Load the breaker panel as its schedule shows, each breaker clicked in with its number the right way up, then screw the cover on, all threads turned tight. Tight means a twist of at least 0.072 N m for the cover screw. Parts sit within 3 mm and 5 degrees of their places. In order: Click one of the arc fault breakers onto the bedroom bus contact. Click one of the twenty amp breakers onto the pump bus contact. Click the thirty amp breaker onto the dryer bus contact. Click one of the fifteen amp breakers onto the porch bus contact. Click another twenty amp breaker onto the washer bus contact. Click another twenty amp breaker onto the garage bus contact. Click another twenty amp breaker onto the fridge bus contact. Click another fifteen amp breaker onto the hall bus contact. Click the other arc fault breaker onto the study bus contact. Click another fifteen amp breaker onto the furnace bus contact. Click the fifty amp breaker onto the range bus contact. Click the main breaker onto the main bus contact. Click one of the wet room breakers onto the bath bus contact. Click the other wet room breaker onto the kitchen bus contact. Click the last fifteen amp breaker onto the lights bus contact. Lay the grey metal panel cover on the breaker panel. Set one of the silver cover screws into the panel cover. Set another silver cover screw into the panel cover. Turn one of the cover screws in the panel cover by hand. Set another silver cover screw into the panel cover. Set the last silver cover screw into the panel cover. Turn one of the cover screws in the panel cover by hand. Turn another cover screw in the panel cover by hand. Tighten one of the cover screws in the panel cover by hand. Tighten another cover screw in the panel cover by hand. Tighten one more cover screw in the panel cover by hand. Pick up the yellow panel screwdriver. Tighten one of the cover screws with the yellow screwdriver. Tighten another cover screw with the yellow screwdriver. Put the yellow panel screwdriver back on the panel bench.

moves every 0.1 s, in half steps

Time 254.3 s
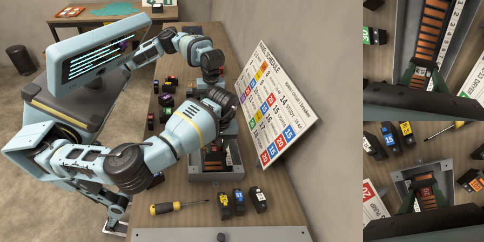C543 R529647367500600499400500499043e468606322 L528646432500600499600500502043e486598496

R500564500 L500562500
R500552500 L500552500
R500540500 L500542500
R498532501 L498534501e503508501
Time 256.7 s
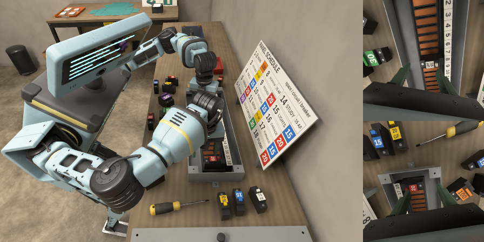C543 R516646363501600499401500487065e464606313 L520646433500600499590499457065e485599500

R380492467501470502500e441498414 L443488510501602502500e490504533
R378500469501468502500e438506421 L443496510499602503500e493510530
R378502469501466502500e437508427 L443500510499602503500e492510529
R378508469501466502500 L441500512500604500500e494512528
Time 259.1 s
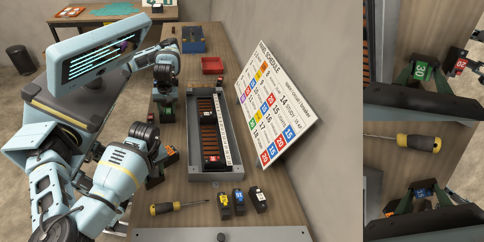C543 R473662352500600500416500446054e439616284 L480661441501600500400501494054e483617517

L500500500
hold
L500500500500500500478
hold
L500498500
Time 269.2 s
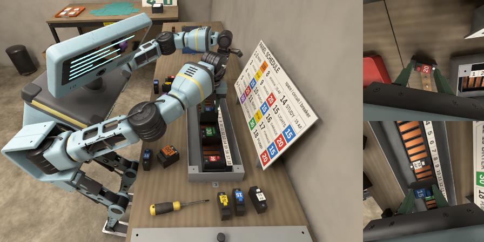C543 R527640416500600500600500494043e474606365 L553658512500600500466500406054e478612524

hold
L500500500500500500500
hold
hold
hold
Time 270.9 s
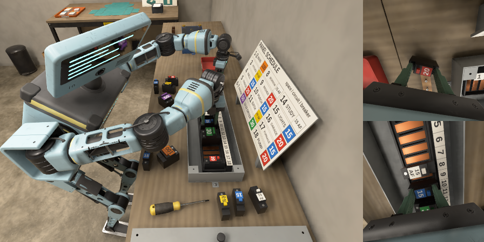C543 R529659418501600499600500501043e476616364 L553662512500600500466500406054e478614526

R500494500
hold
hold
R499496498501500502522 L500498500500502500478
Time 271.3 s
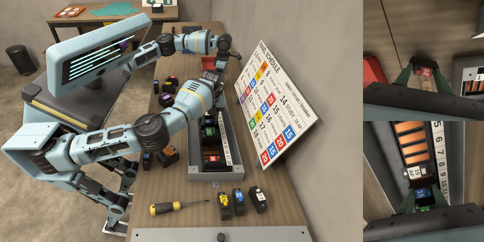C543 R529659418500600499600500501043e476616363 L553662512500600500466500406054e478614525

R499500498
L500496500500500500500
R498504501
L500496500
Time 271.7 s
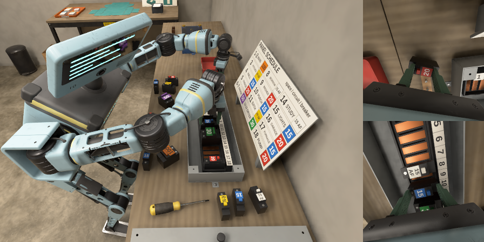C543 R529659417500600499600500501065e476617363 L553661512500600500465500406043e478614525

R498492501 L500496500
R493460497 L500492500
R484428489e493460485 L500486500
R461436473e496460448 L500472496
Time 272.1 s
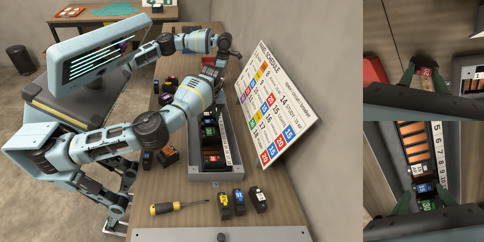C543 R527651417500600499600500501065e476612362 L553660512500600500465500406043e478614525

R440464458 L497460492500502500500
R426482447 L496454486500504500500
R415488440502500499500e490494390 L489440460500514500500
R404496435e477482386 L480430432500526500500
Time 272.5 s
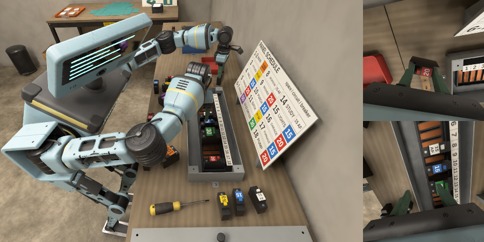C543 R512646407501600499600499501065e475609342 L552650508500600500461500408043e478609523

R407508436e473486398 L474434403500538500500
R420518444e477502420 L467454388500546500500
R452516466e485506450 L465474378500550500500
R481508488 L464488376499550503500
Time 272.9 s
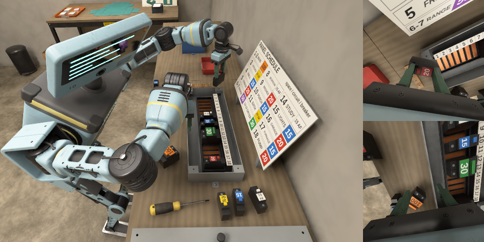C543 R496648395501600500600499501065e470608325 L545639485501600500434501425043e479604519

L464496373499550503500e518486458
R500502500 L464500373498550501500e517488456
L463500374498548501500e520492449
L463502374500548500500e522492438
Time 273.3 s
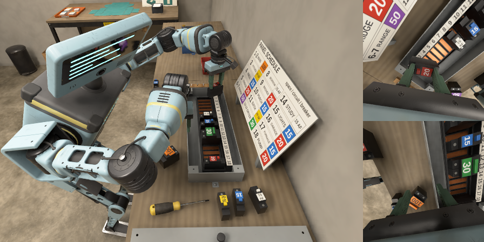C543 R496648395501600500600499501065e470608325 L537639458500600500411500454043e483602509

L464500373500550500500e521494432
L464498376500548500500e519494426
L468502390498544501500e515496431
L474506410498536501500e512500440
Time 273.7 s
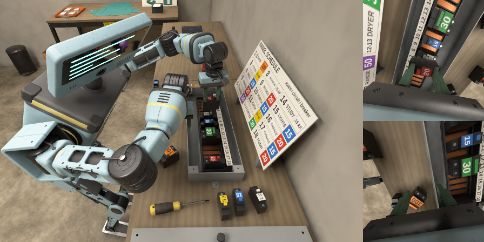C543 R496648395501600500600499501065e470608325 L530639432500600500401500488043e487600494

L485506446500522500500e507502462
L494502480e502500485
L499500498
L501500502498500501500
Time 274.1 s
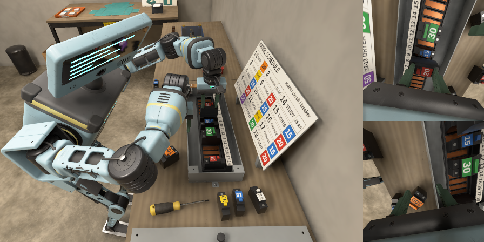C543 R496649395501600500600499501065e470608325 L528640425500600500400500498043e488600489

hold
hold
L501528502
L501558502501500497500
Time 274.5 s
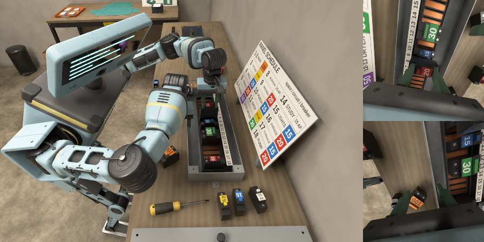C543 R496648395501600500600499501065e470608325 L528640425500600500400500499043e489602489

L503572501
L500564500e506526510
L498552501e504516507
L500540500
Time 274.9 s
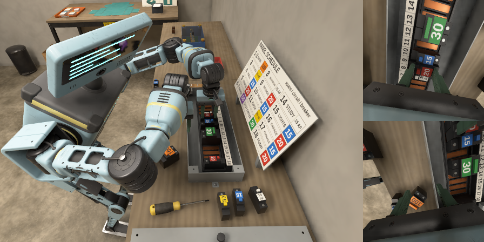C543 R496648395501600500600499501065e470608325 L528655425501600500400501498043e490607492

L500534500
L500530500
L499536498
L499540498
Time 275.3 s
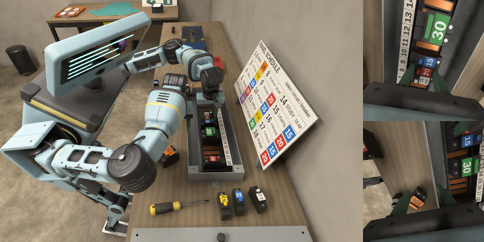C543 R496648395501600500600499501065e470608325 L528658425501600500400501498043e490609492

L500520500
L500500500
L499494498
hold
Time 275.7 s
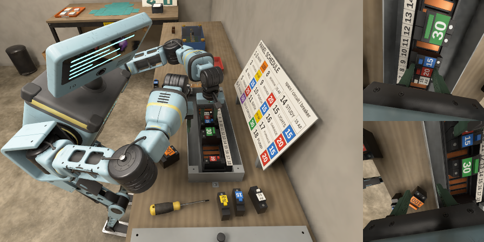C543 R496649395501600500600499501065e470608324 L528658425501600500400501498043e490609492

hold
hold
R483488518500480500500 L499498498501502502522
R463478538500456500500 L499500498
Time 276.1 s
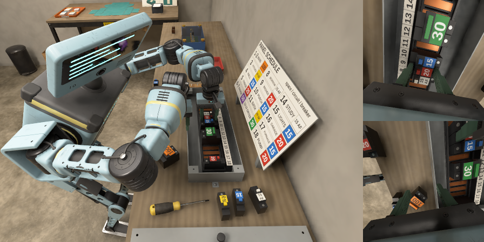C543 R494647398501600500599499511065e470608325 L528658425501600500400501499059e490609492

R442486561500430500500 L498504501
R429504574500412500500
R423512580500402500500e518510562
R423514580500398500500e515506569 L499494503500498500500
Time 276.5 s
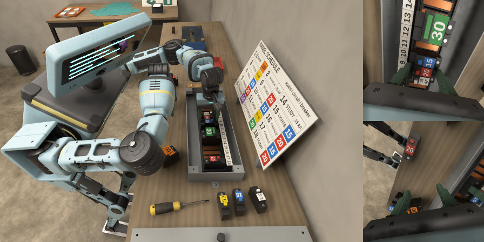C543 R479647413501600500572500569065e474608337 L528659425501600500400501499065e490610492

R423514580500398500500 L494462513500490500500e492476510
R425516579502402499500 L486432530500476500500e483456525
R434524568502412499500 L470434562500442500500
R450532551500424500500 L454458591500408500500
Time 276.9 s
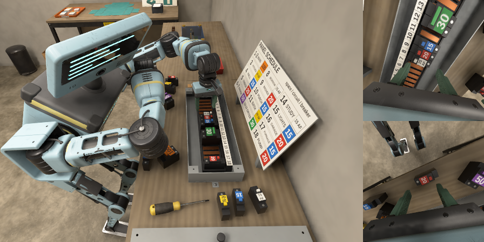C543 R464652429501600500511500599065e476611353 L523647434501600500405501469065e487603498

R473524529500454500500 L447480607500392500500e454482610
L445492611500390500500e445488611
R500500500 L442498610500390500500e438498608
L443500612498390501500e432508605
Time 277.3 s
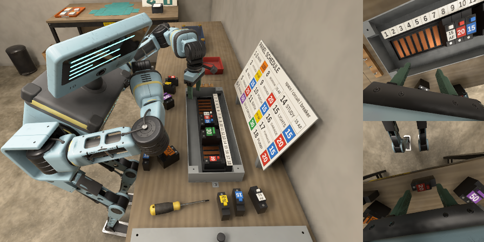C543 R462654431501600500498500600065e476614357 L512645458501600500457501409065e476601521

L443500612498390501500e425510598
L443500612501390502500e420516591
L442500610501390502500e422538585
L443500612501390502500e418552580
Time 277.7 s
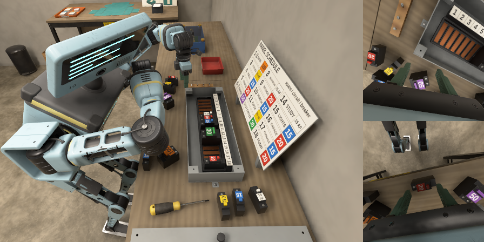C543 R462654431501600500498500600065e476613357 L499645482501600500537499407065e459605542

L444502614501388502500e416562573
L445502611501388502500
L445504611501390502500
L447512607501392502500
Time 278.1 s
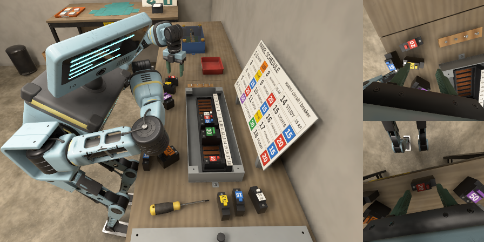C543 R462654431501600500498500600065e476613357 L488646505500600499593499463065e440618555

L456532587501400502500
L467546564503416501500
L484534534503452501500
L495512510501484502500
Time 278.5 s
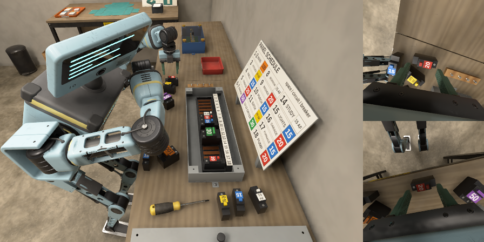C543 R462654431501600500498500600065e476613357 L482653517500600500599500512065e425627560

hold
L502500499500500500500
R500504500500500500489 L501504502500500500489
R502524499 L503524505
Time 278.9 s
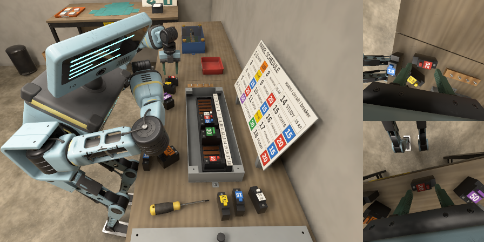C543 R462655431501600500498500600054e476614357 L482654517500600500599500513054e425627560

R502542499498500501500 L506544506502500499500
R503542501 L505544504
R501530502 L501530502
R500516500 L500514500
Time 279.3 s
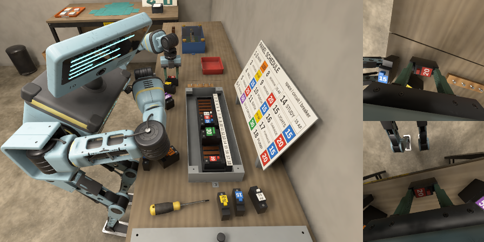C543 R462662431500600499498501600054e477618357 L483661518500600501599500513054e423629561

L500506500
hold
hold
hold
R500498500500500500478 L500498500500500500478
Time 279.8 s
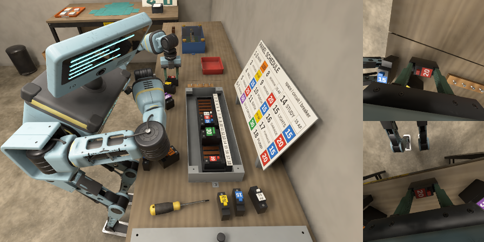C543 R462663431500600499498501600054e477619357 L483662518500600501599500513054e423629561

hold
R500498500 L500496500
R500498500
R500496500 L500496500
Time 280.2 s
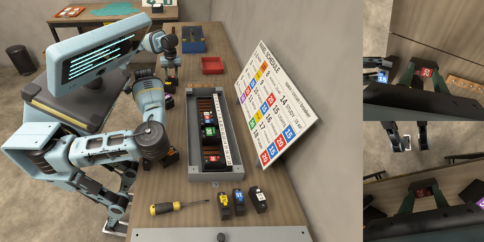C543 R462662431500600499498501600043e477618357 L483661518500600501599500513043e423629561

R500494500 L500496500
R500492500 L502492499
R500486500 L502484499
R503466498500502500500 L504462495500506500500
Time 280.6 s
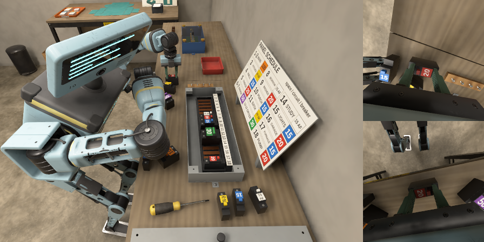C543 R462661431500600499498501600043e477618357 L483659518500600501599500513043e424628561

R511444491500506500500 L510440486500516500500
R533428474500520500500e488438467 L526424462500548500500
R556422457500538500500e483426447 L540424439500580500500
R577432442500552500500e482442438 L548440427500600500500
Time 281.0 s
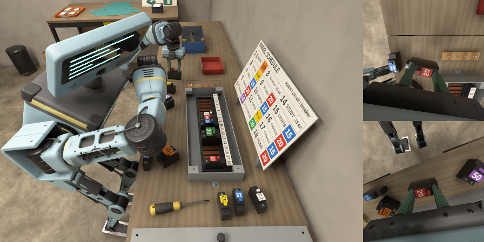C543 R471644425500600500518500598043e475606351 L489643508501600501595500470043e435621557

R589452431500562500500 L550460423498608501500
R596472427500566500500 L552476422498610501500
R599484425500566500500 L552486422498610501500
R601492424500566500500e489498450 L552494422500610500500
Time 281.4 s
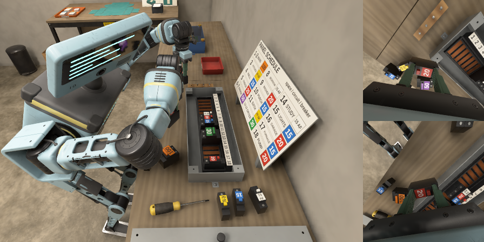C543 R491639409500600500562500579043e472603338 L500639492500600500543500410043e453613548

R600498422499566498500e489498457 L554498421500610500500
R598498423499566498500e491500468 L553498419497610499500
R599500425500566500500e493500478 L553500419497612499500
R599500425500566500500 L552500422500612500500e557478433
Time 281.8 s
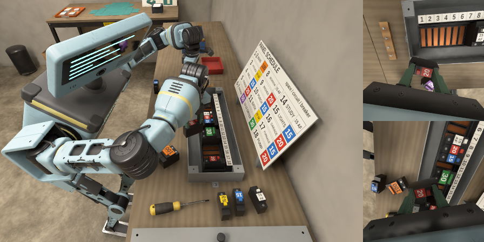C543 R513639392499600500592500540043e471603331 L512639474500600500463500407043e468610535

R596502427499564498500 L552500422500610500500e550472430
R583506437499556498500 L554498421499610498500e552482425
R566512451499546498500 L554500421497610499500e549494424
R538512474499526498500 L549506424498608501500e540488425
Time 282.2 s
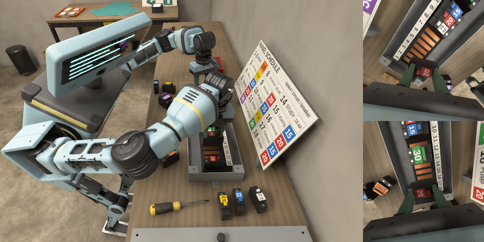C543 R528640380500600500600500504043e471604332 L522638459499600500411499454043e480606519

L544510434500598500500e531490433
L526504460499560498500e518494458
L509502487499522498500
hold
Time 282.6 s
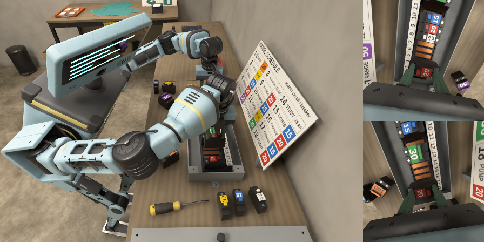C543 R529641379500600500600500501043e471604332 L528640450500600500400500499043e484605510

hold
L500498500
hold
R500514500 L500516500
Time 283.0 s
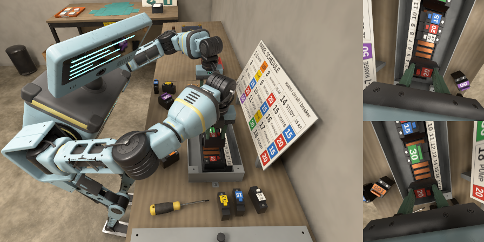C543 R529641379501600500600499501043e471604332 L528640450500600500400500499043e484605510

R497542499501502502500 L500544500499498498500
R497564499 L502566499
R499568498 L502570499
R500560500 L500560500
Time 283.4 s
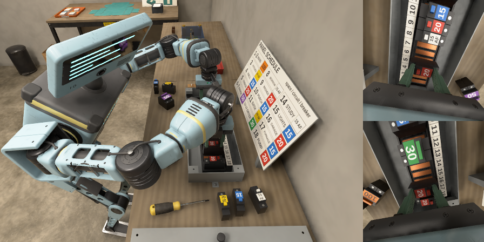C543 R529654379500600500600500500043e472611329 L528653450501600500400501498043e485611512

R500546500 L498546501e498514511
R500534500 L498536501
R499530498 L500528500
R498532501 L499532498
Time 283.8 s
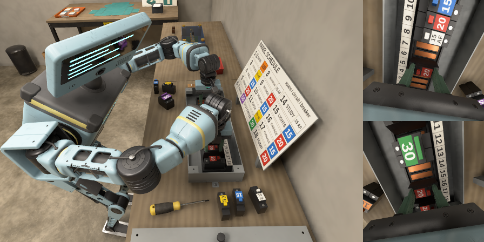C543 R529659379501600500600499500043e473614328 L528658450501600499400501498043e485614513

R500542500 L499540498
R500530500 L499532498
R499508498 L499508498
R497494499e497488499 L499496498
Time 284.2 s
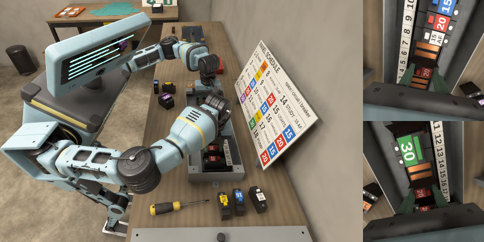C543 R529659379501600500600499500043e473615328 L528658450502600499400502498043e485614513

L499494498
R497492499
hold
hold
R497496499499500503522 L499498498499500503522
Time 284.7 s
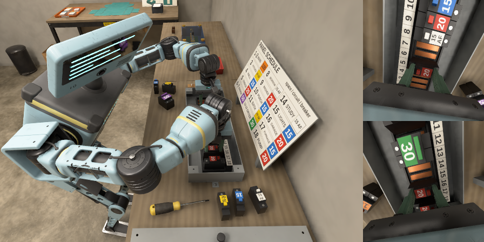C543 R529659379501600500600499500043e472613327 L528658450502600499400502498043e484614514

R497500499 L499500498
L499502498
R500506500 L499504498
L500502500
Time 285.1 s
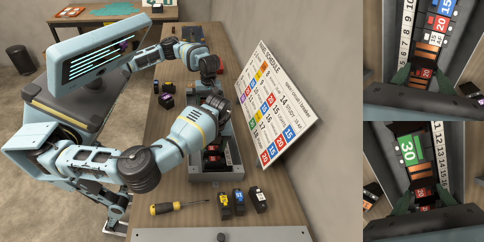C543 R529659379500600500600500500065e472614328 L528659450501600499400501498065e485614513

R501496497501502502500 L498496501
R503468479501514502500 L492470514500494500500
R509442454500534500500 L484448531500484500500
R517450418499566498500 L467454564500466500500e464480556
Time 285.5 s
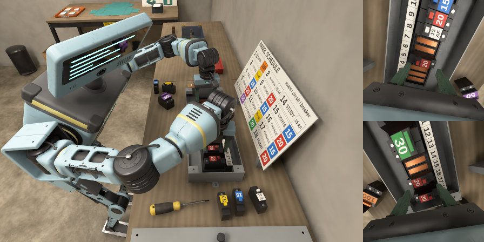C543 R530651373500600500598500482065e471611326 L526652455501600499401501489065e483612516

R523476388500594500500 L452476592501450502500e447488581
R527496371501608502500 L446492605501442502500
R528500369500610500500e478498455 L443498608501442502500
R528502369500610500500e482498464 L443500608501442502500
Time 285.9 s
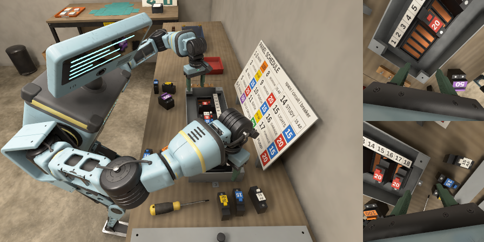C543 R536650345500600500557500418065e467610316 L514650477501600499413500450065e470612534

R525502372500608500500e486500474 L444500609501440502500
R522516389500598500500e490506480 L442500610501440502500
R517526415500580500500 L443500608501440502500
R510520456500546500500 L444500606501442502500
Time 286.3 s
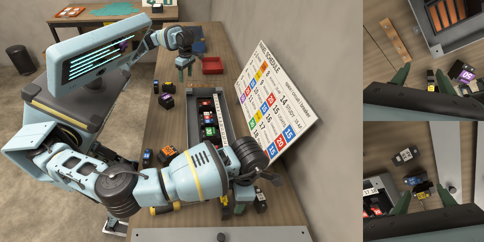C543 R539653326500600501499501400065e465611312 L503650497500600500439500420065e451617550

R505508485 L446502605501444502500
R500500500499502498500 L454512588500450500500
L465520567500460500500
L482516535501478502500
